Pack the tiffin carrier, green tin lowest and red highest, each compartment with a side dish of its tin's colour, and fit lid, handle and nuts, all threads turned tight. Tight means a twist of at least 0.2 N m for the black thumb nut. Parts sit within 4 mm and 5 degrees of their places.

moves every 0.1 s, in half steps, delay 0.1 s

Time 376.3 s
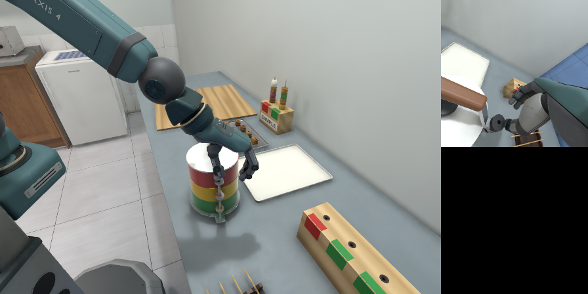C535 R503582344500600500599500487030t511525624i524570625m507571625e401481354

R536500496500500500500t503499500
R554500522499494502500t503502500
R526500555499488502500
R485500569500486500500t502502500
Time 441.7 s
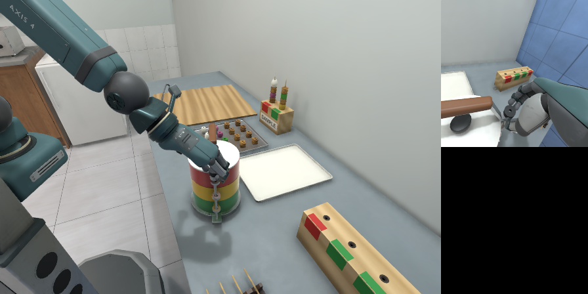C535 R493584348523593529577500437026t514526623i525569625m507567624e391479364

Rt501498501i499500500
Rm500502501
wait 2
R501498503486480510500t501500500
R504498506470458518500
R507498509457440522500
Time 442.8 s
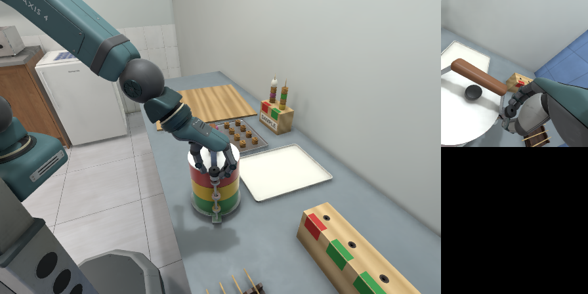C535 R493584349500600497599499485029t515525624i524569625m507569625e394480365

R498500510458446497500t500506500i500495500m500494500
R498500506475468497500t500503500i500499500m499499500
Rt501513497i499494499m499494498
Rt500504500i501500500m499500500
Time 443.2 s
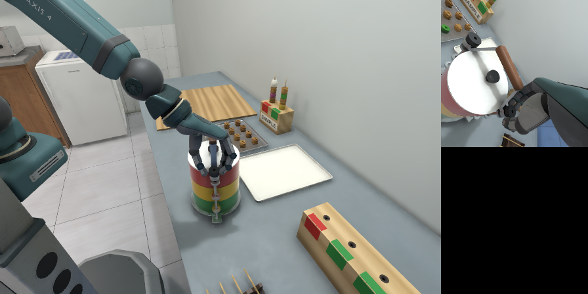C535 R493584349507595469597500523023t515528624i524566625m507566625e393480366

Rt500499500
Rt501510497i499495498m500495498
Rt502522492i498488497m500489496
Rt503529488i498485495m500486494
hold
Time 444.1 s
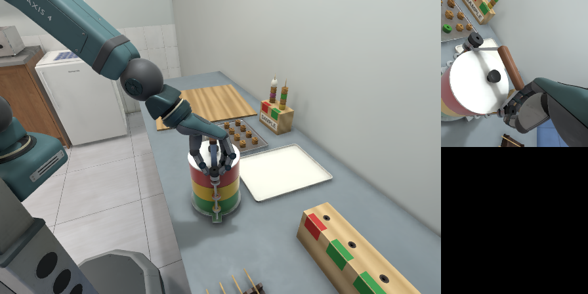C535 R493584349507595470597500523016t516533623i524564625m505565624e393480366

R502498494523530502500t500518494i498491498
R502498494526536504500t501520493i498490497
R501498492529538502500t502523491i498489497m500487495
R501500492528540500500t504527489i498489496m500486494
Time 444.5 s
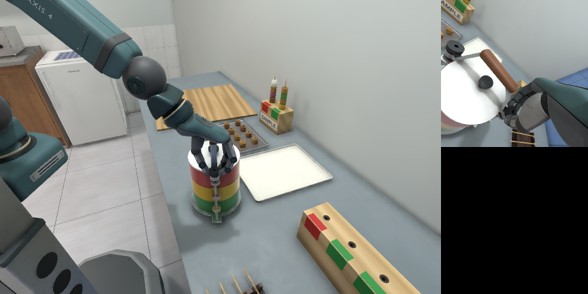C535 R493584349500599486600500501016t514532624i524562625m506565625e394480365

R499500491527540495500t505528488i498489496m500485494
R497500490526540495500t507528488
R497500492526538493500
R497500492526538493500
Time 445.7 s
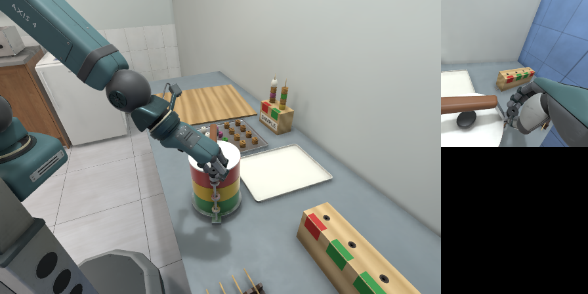C535 R493584349522593528579500438014t508535622i525561625m506567625e391479364

Rt505507498i499497499m500495498
Rt500499500i500501500m500501500
Rt500497500i500503500m500503500
Rt500495500i499504500m500504500
hold
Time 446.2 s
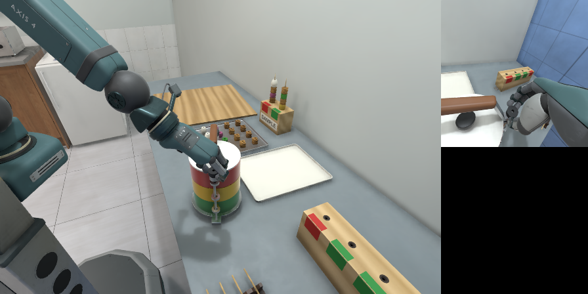C535 R493584349523593529578500437019t507532622i525564625m506568625e391479364

R500500500500500500500t500498500m500499500
Rt502497501i500501500
Rt505497501i500502500
Rt506497501
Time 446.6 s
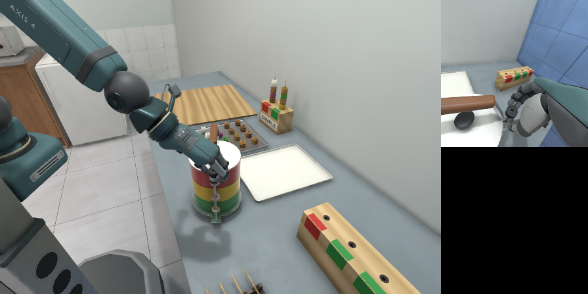C535 R493584349523593529578500437024t508529622i524567625m506570625e391479364

Rt505497501
Rt503498501i499501500
Rt502499501
R500496500
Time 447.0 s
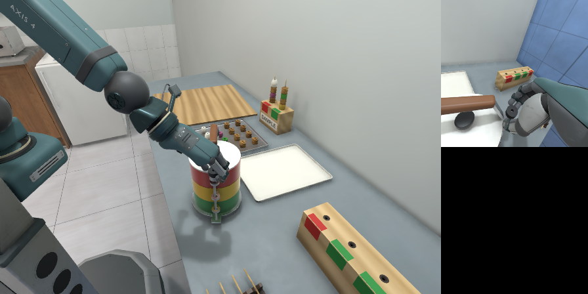C535 R493584349523593529578500437029t514525624i524569625m506569625e391479364

R500484500
R500464500
R499436504
R496414511498496499500
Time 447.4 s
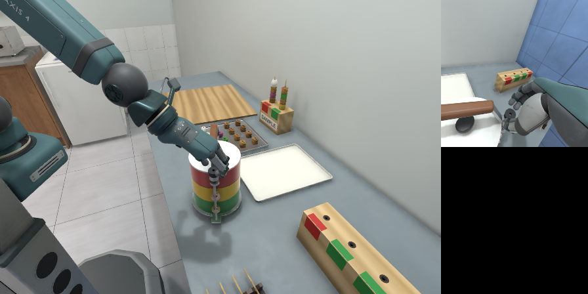C535 R493579349523593529578500437029t515525624i524569625m506569625e389478365

R489418530493486502500
R481438551489476502500
R477466566486470503500
R476488574486468503500
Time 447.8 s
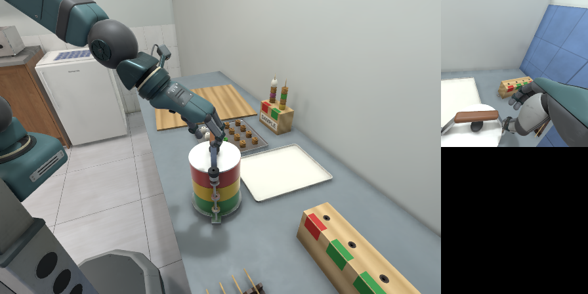C535 R490564356519595525585497447029t515525624i524569625m506569625e379474368

R475498578484466503500
R475500578485466501500
R473500577485466501500
R473500577485466501500
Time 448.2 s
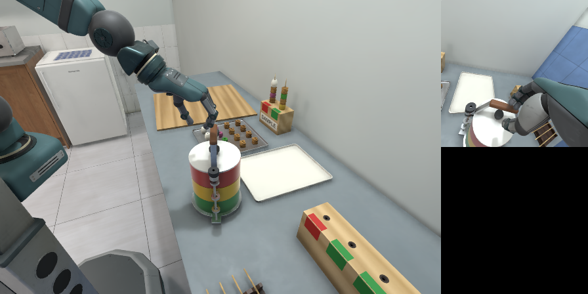C535 R484564371513597518595493469029t515525624i524569625m506569625e372473371

R474498576485464501500
R474500576485464501500
R474500576485466499500
R474500576485466499500
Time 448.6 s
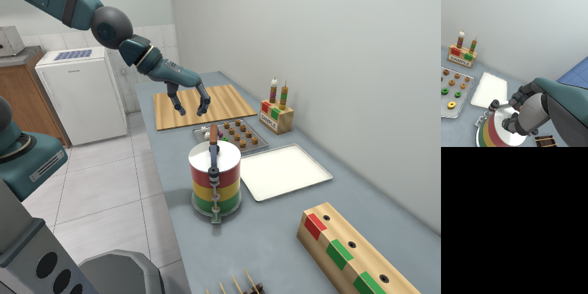C535 R479564385509599509600491495029t515525624i524569625m506569625e368472372

R474500576485466499500
R474500576485466499500
R472500573486466497500
R472500573486466497500
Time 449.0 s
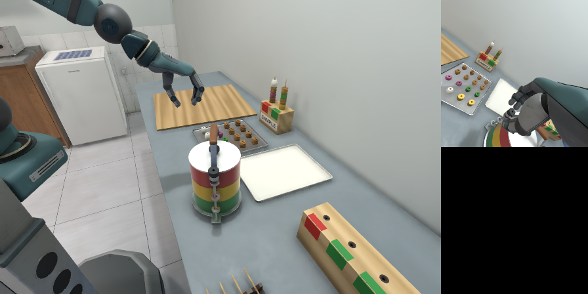C535 R473564399509600501597491521029t515525624i524569625m506569625e366472374

R472500573487466495500
R472500573487464495500
R472500573487464495500
R471500572487466495500
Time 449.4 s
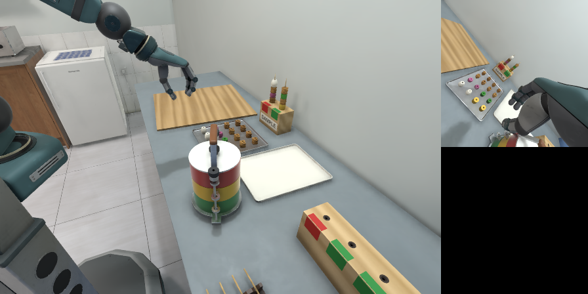C535 R468564413513599493588491546029t515525624i524569625m506569625e364472374

R471500572487466495500
R471500572487466495500
R471500572488466493500
R471500572488466493500
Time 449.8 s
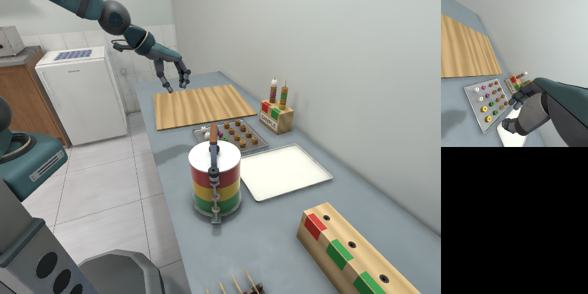C535 R463564427519597488574494567029t515525624i524569625m506569625e364472375

R469500572488466493500
R469502572488466491500
R469504572488466491500
R469510570490466492500
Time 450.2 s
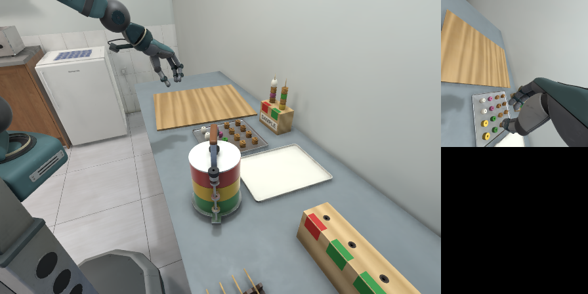C535 R457564441529595485554497584029t515525624i524569625m506569625e366472378

R476526557492474493500
R483542540495482496500
R490542522496490499500
R495530509
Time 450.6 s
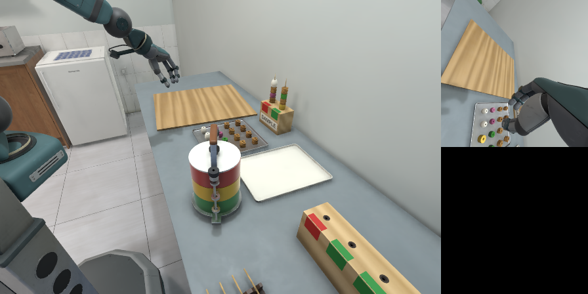C535 R454570451535592485539500592029t515525624i524569625m506569625e369473382

R497514503
hold
hold
R500500500
B500500498
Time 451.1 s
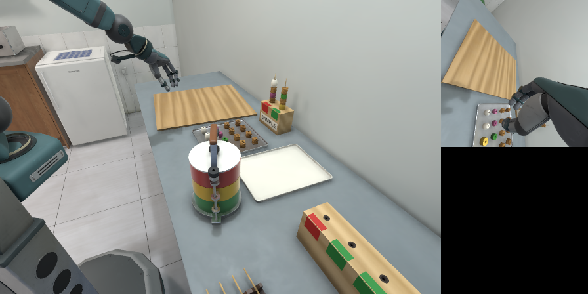C535 R453573452535592485538500592029t515525624i524569625m506569625e371474384

B500500489
B500500472
R501500498 B500500454
R503500499 B500500442
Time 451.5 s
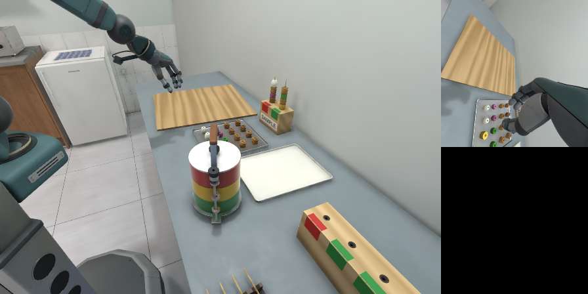C535 R458573447534592483543500590029t515525624i524569625m506569625e372474383

B500500437
B500500441
B500500451
B500500469
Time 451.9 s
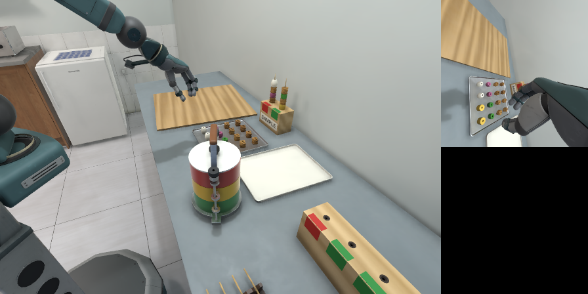C535 R472573427531592478558500582029t515525624i524569625m506569625e376474380

B498500486
R498500499 B488500488
R498500499 B472501477
B458501463
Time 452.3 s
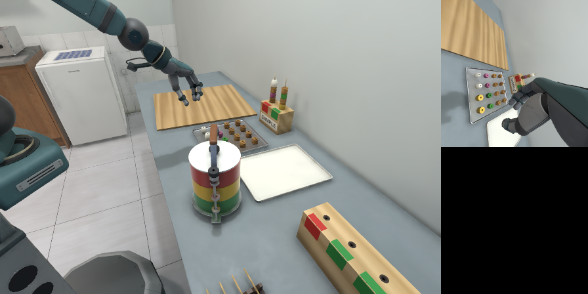C535 R474573419530592475562501578029t515525624i524569625m506569625e377474377

R498496493 B452502459
B456501461
B468501471
hold
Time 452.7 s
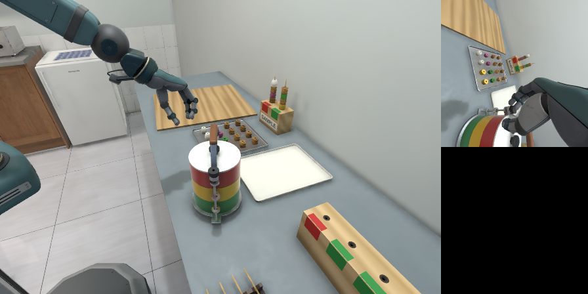C535 R472572387527592473571500571029t515525624i524569625m506569625e371474358

R502502505500500500500
hold
hold
hold
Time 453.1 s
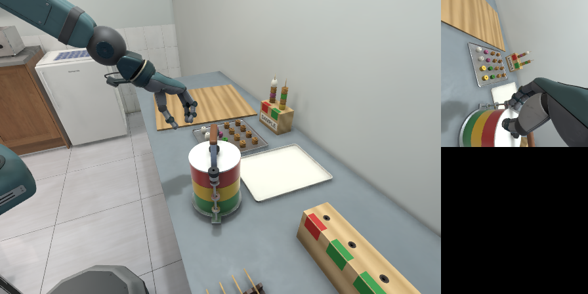C535 R472573386527592472572500570029t515525624i524569625m506569625e369474355

hold
hold
hold
hold
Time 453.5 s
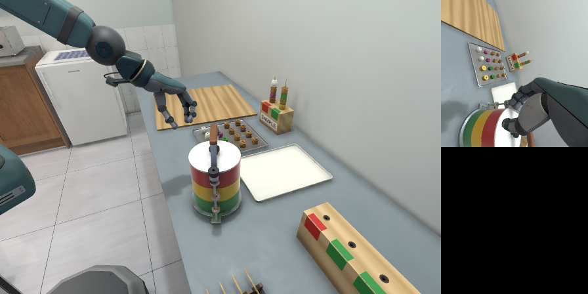C535 R472573385527592473572500570029t515525624i524569625m506569625e369474355

R516500504
R537500510
R568500519
R588502522
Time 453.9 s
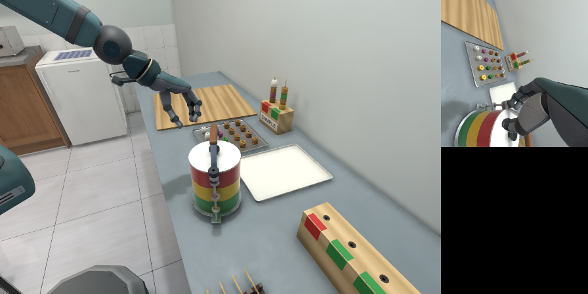C535 R477572386527592472572500570029t515525624i524569625m506569625e372474356

R583516523
R564528518501500498500
R535530509
R514524503
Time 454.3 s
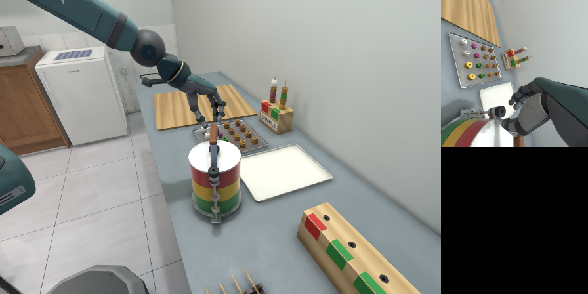C535 R492576391526592472572500570029t515525624i524569625m506569625e387480360

R502514501
hold
hold
hold
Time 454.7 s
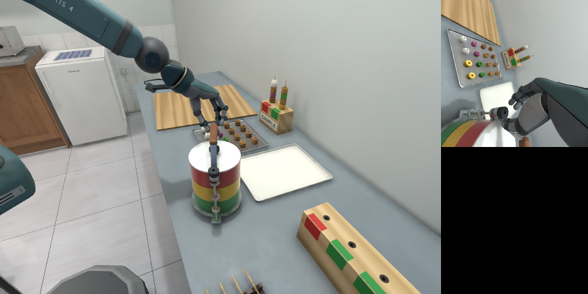C535 R493579391527592472572500570029t515525624i524569625m506569625e390481361

R498506499
R498514499
R498518499
R500518500
R500516500
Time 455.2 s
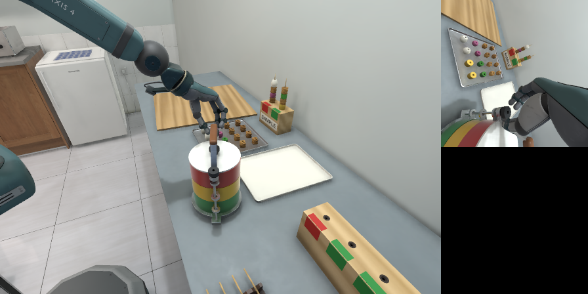C535 R493581391527592472572500570029t515525624i524569625m506569625e390482361

R500514500t500505500i500495500m500495500
R500508500i500490500m500490500
Rt500505500m500495500
Rt500505500i500501500m500501500
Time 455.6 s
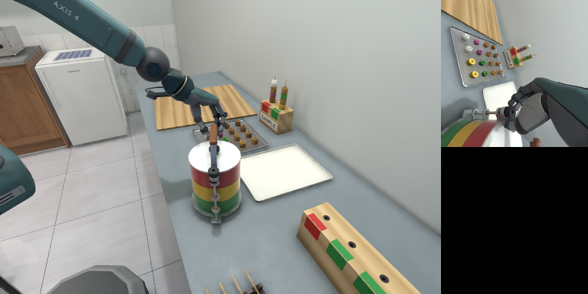C535 R493584391527592472572500570021t515528624i524565625m507565625e392482362

Rt501506498i499498499m500497498
Rt502518494i499492497m499490496
Rt503527489i498484495m499484494
R500500500t503529488i498484494m499483493
Rt503529488
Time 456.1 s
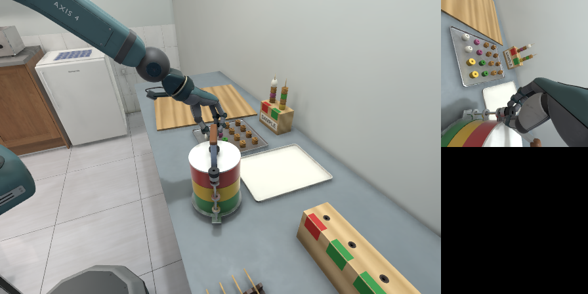C535 R493584391527592472572500570016t515531624i524562625m506563625e392482362

hold
R501500498501502503500
R501500498508512507500
R503500497515522512500
R503498497520530516500
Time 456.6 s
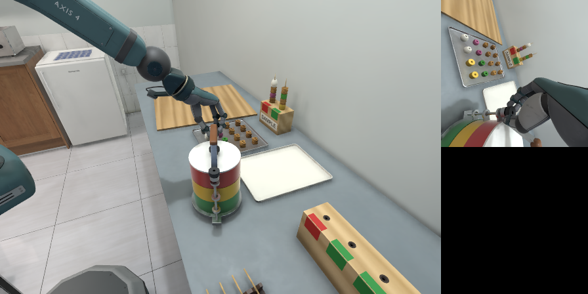C535 R493584391524593474574500567015t515531624i524561625m506563625e392483362

R504498495523536517500
R504500495526540516500
R504500495527540514500
R502500494525540512500
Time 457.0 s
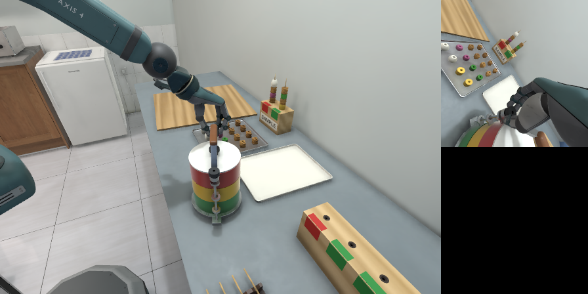C535 R493584391508599485588500547015t514531624i524560625m506563625e394483361

R502500494526540510500
R500500494528540506500t505530487
R500500494528540504500
R498502493526538504500
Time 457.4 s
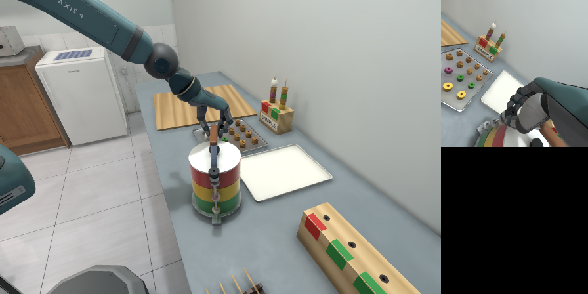C535 R493584390500600504598500520015t513532624i524560624m506564625e394484360

R498502493526536504500
R498502495525532501500t506529487m499482492
R498502495524530498500
R498500495520524499500
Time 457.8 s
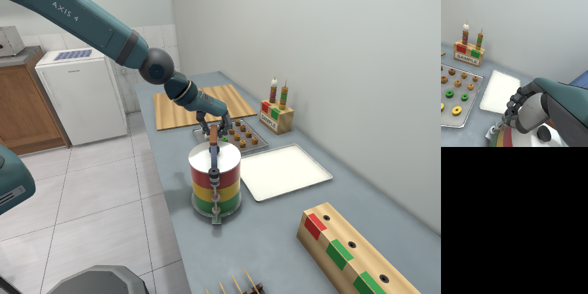C535 R493584390501597523600500494015t513532624i524560624m507564625e393483359

R497500497515518499500
R499500497509510499500
Rt506522492i497491497m499486495
Rt502508498i499497499m500495498
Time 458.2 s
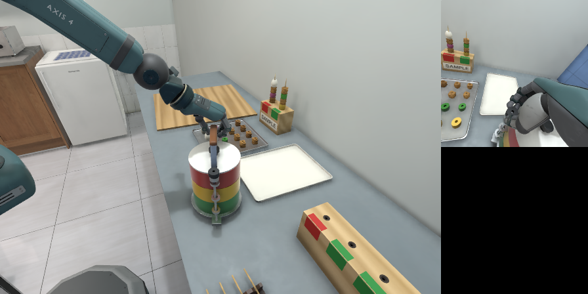C535 R493584390506594533598500481015t513532623i525560624m507565625e392482359

Rt500499500i500501500m500501500
Rt500497500i501503500m500503500
Rt500496500i500504500m500505500
Rt501494500i500507500m499505500
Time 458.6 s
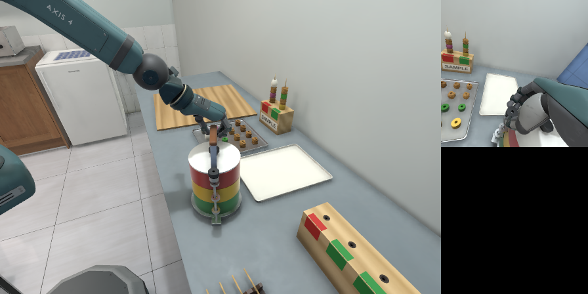C535 R493584390506594533598500481020t513530624i525562625m507567625e392482359

Rt502495500i499506500m499502500
Rt502497500m499499500
Rt501500501
Rm500499500
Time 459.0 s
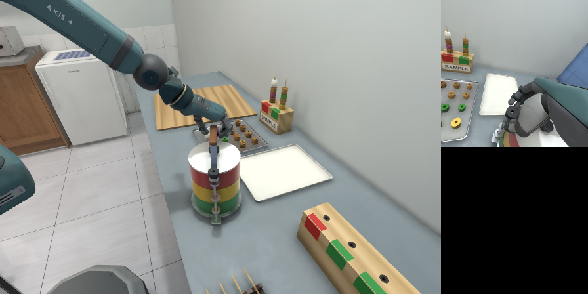C535 R493584390506594533598500481030t515524624i524569625m506570625e392482359

hold
hold
hold
hold
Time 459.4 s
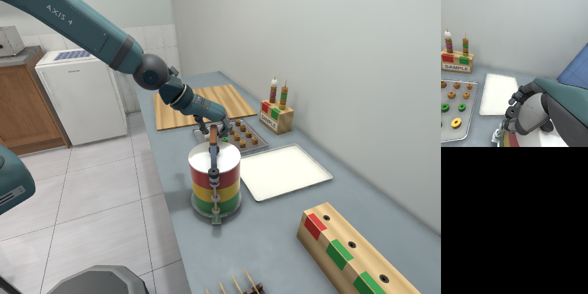C535 R493584390506594533598500481029t515525625i524569625m506569625e392482359

hold
hold
hold
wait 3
R501500503482478502500
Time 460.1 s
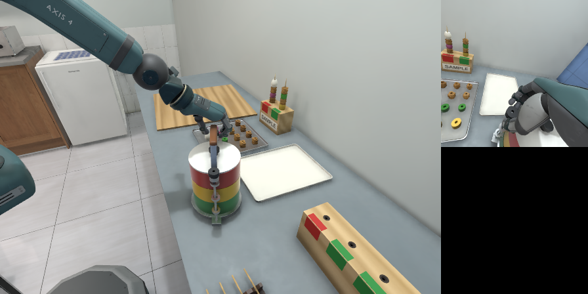C535 R493584390506594533598500481029t515525625i524569625m506569625e392482359

R502500505463456501500
R501498509451438499500
R499498508445426492500
R495500507444420485500
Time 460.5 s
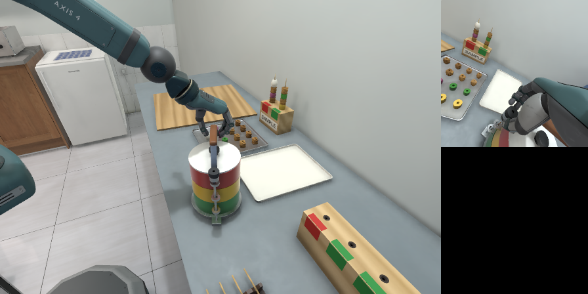C535 R493584390500600508599499515029t515525625i524569625m506569625e394483360

R493502508446420478500
R491502507452430473500
R492502503461444473500t500506500i500496501m500494500
R495502502477466483500i500490501m500490500
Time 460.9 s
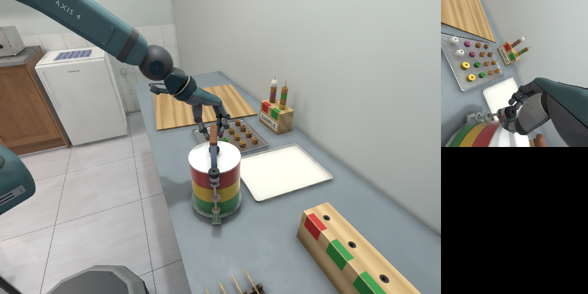C535 R492584390521595475577499563029t515525625i524569625m506569625e393483361

Rt500506500i500490500m500495500
Rt500506499m500501499
Rt501508498m500496498
Rt502520493i498491497m500489496
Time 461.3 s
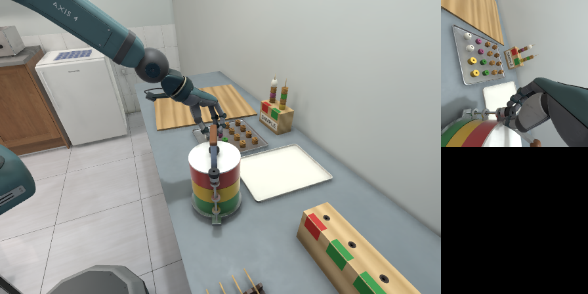C535 R492584390528592471571500571019t515530625i525563626m506565626e392482361

Rt503524491i497488495m499486495
Rm499488495
Ri498488496m499487495
Rt503524491
R501500498502502501500i498487496
R503498499509510505500t503525490m500486494
